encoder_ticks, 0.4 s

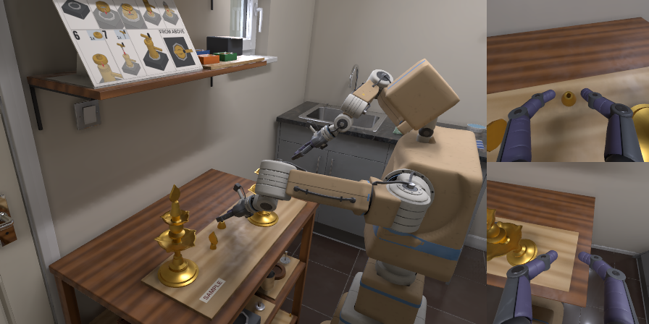R joints 131 34 -116 131 -63 -23 -96, 468 -200 1028, 70 13 -71, 18 -98 0, 33, tips 0 -25 146, 0 24 146. L joints 98 19 -124 92 -31 -42 -125, 594 145 871, 78 -11 -62, -15 -99 0, 40, tips 0 29 146, 0 -28 147. Torso joints 459. Base. Camera 26 1028 1550, 45 -80 -40, -86 -51 4
3536,2437,730,3544,1334,1787,957,33,0,-25,146,0,24,146,3159,2261,640,3098,1692,1575,629,40,0,29,146,0,-28,147,459,0,0,2048

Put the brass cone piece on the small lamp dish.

3536,2437,730,3543,1335,1787,956,33,0,-25,145,0,25,146,3154,2255,642,3093,1690,1570,635,41,0,29,146,0,-28,146,459,0,0,2048
